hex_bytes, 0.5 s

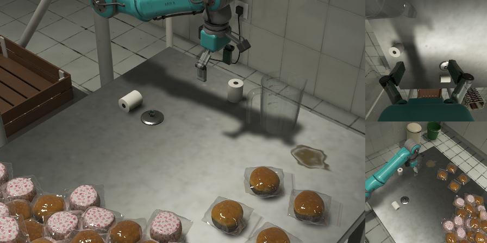R 84 921 1354, 0 100 0, -66 0 -75, 96. Camera 1093, 0 63 78, 100 0 0

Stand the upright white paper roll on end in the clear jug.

7D36BD8C881B8F177B400
